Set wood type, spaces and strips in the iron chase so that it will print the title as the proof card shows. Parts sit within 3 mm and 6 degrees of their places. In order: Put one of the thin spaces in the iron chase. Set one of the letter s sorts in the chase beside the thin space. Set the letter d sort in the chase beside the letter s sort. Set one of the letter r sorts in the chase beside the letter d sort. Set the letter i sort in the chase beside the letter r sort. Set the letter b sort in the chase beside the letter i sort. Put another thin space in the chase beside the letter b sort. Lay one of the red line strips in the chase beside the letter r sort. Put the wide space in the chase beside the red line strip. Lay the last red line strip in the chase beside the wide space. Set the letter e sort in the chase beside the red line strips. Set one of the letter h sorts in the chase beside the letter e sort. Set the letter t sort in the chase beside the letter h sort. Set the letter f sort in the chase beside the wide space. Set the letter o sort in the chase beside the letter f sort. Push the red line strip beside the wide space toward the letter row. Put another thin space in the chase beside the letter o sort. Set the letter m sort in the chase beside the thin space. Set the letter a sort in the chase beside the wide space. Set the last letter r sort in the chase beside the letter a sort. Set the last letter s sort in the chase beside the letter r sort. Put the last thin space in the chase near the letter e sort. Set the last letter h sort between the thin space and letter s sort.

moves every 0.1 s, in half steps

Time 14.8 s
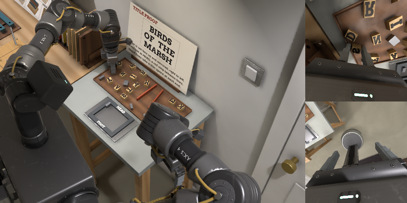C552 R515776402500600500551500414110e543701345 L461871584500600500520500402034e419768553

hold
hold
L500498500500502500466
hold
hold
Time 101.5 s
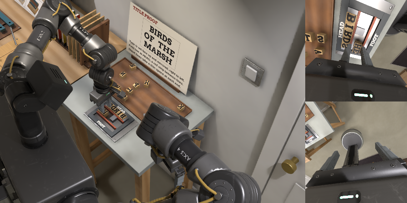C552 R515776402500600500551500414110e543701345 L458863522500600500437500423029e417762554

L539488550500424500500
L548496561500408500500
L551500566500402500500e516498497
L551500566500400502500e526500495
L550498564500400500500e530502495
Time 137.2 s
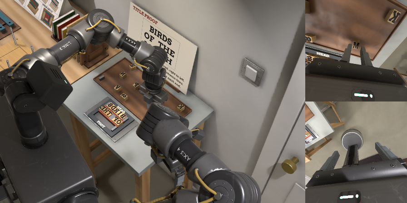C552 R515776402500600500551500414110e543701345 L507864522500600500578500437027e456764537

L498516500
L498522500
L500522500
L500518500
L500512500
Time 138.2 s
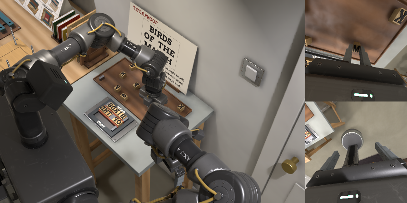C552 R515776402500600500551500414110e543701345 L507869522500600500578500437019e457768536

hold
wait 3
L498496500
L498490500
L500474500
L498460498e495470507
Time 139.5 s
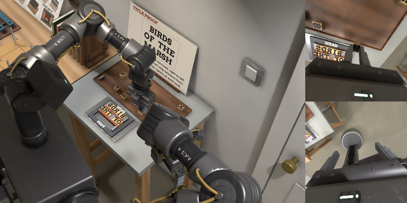C552 R515776402500600500551500414110e543701346 L492859516501600501575500434019e449760542

L372498446498510500500
L375502447498510502500
L383504450500508502500e458508518
L414508461500506502500e475508511
L447512475498504502500
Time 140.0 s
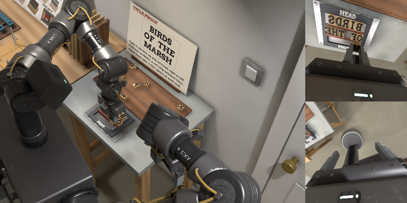C552 R515775402500600500551500414110e543701346 L467859505501600501570500429019e436761548

L476512488498502502500
L491508497
hold
hold
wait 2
L500506500
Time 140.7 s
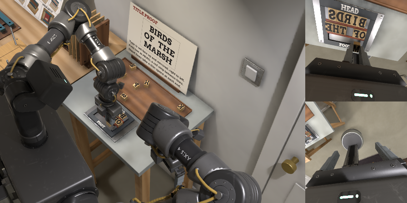C552 R515776402500600500551500414110e543701346 L464861504500600500570500428019e435763549

L500510500
L500512498
L500512498
L500512500
L500512502
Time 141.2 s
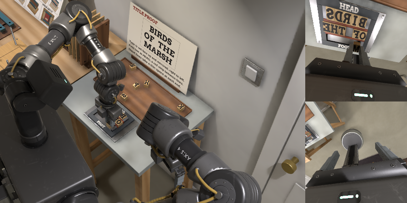C552 R515776402500600500551500414110e543701346 L464864503500600500570500428019e435765548

L503508504
L505506505
L505506503
L502508500
L502510500
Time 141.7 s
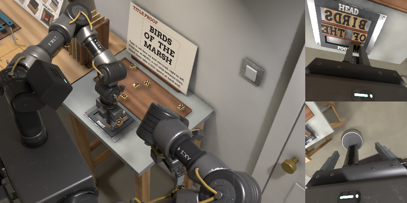C552 R515776402500600500551500414110e543701346 L464866504500600500570500428019e435767548

L500510500
L500510500
L498510500
L502508498
L503504495
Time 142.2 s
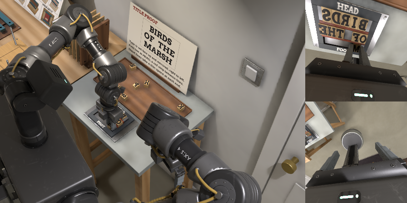C552 R515776402500600500551500414110e543701346 L464868504500600500570500428019e435769548

L505502493
hold
L502500498
hold
hold
L502500498500500498510
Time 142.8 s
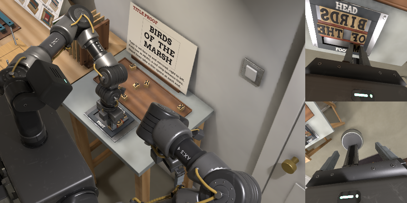C552 R515776402500600500551500414110e543701346 L465868503500600500570501428019e436769547

L502500498500500498504
hold
L498496500
L498488502
L499472504500498500500
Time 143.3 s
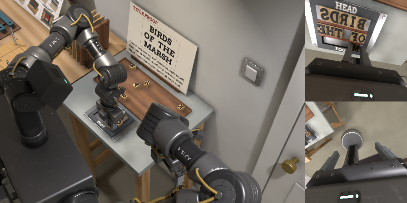C552 R515776402500600500551500414110e543701346 L465868503500600500570500428023e436768548

L501464508500486500500
L502470522500460500500
L502482536500432500504e474476513
L503492550500410500500
L504496556498398500500
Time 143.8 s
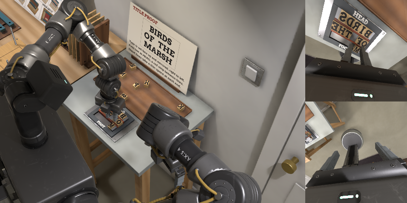C552 R515776402500600500551500414110e543701345 L465862510501600500592500462027e431763550

L502500558498394500500
L502500558500394500500
L502500557500394502500
L504500558500392500500e471496507
L504500558500392500500
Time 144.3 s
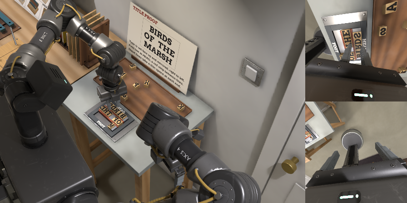C552 R515776402500600500551500414110e543701345 L466862524500600499587500550027e421763553

L505500560502392500500
L502500558500394500500
L504500558500394500500
L504500558500392500500e486500502
L502500557500394500500
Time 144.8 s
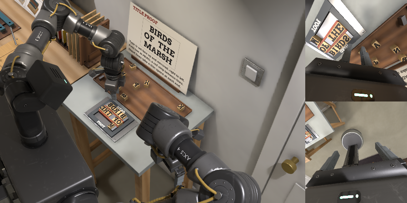C552 R515776402500600500551500414110e543701345 L467862539500600500513500599027e416764554

L504498558500394500500
L502500557500396500500
L504502554500398500500
L503504548500410500500
L502508532500438500500
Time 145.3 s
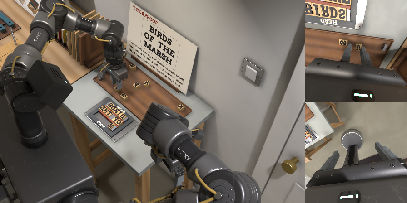C552 R515776402500600500551500414110e543701345 L468862551500600499438501578027e413766554

L501512518502466500500
L501510506
hold
L500500500500500500500
hold
hold
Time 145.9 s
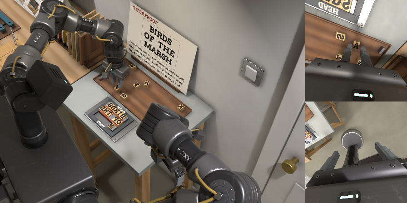C552 R515776402500600500551500414110e543701345 L468864555500600500422500563027e414768554

L500508500e504500499
L500518500e508502499
L500530500500498500500
L498536500
L500528500
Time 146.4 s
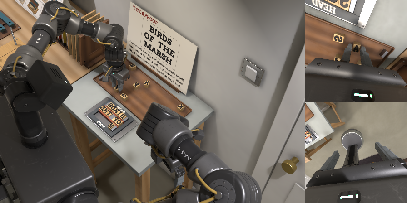C552 R515776402500600500551500414110e543701346 L468870555500600500421500562027e415770553

L500516500
L500506500
hold
hold
L500500500500500500473
hold
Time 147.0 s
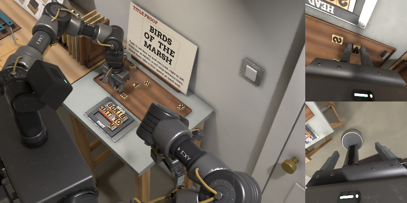C552 R515776402500600500551500414110e543701346 L468871555500600500421500562027e416771553

hold
hold
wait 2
L500496500
L500490500
L500474500
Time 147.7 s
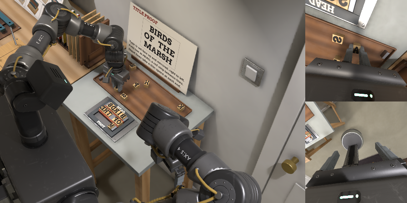C552 R515776402500600500551500414110e543701346 L468871555500600500421500562019e415771553

L500460498500502500500
L499454492500514500500
L497458484500530500500
L493472471500558502500
L491486459500586502500e500482502
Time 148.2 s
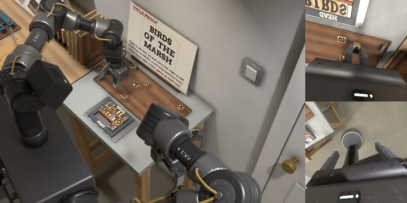C552 R515776402500600500551500414110e543701346 L468861552500600500435500576019e413766554

L489498449500606500500e502484502
L488500445500612500500
L488498443500612500500
L488498443500612500500
L488500445498612500500
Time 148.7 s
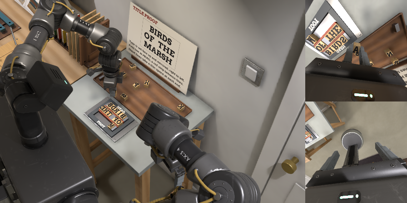C552 R515776402500600500551500414110e543701345 L465861539500600500523499597019e413763554

L488502445498614500500e514494498
L488500445500612502500e520494496
L490500445500612500500e522494496
L488500443500614500500e520498496
L488500445500614500500e518498499
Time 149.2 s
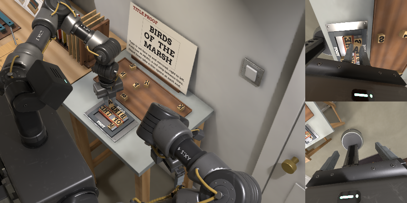C552 R515776402500600500551500414110e543701346 L462861525500600500594500535019e417762554

L488498445500612500500e522502496
L488500445500612500500e526502495
L488500445498610500500e531504490
L489504449498602500500e529504493
L491508463500576500500
